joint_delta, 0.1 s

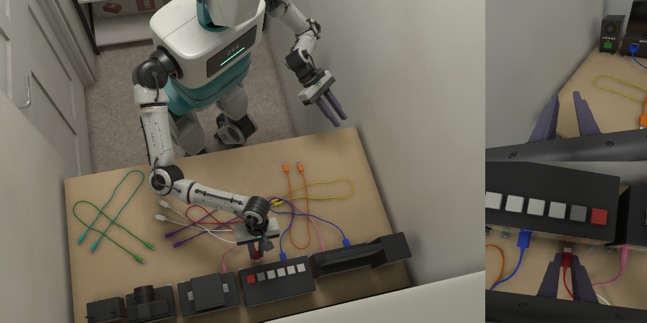R joints 57 31 -41 77 39 -99 54, 617 -316 869, 26 -16 -95, -51 -86 0, 19. L joints 17 35 -36 142 -6 -92 51, 487 203 949, 86 7 -50, 8 -100 1, 28. Torso joints 341. Base. Camera 708 -566 2255, -24 29 -93, 68 73 5

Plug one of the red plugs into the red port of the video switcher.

R508496500482501505490481 L500500500500500500500501
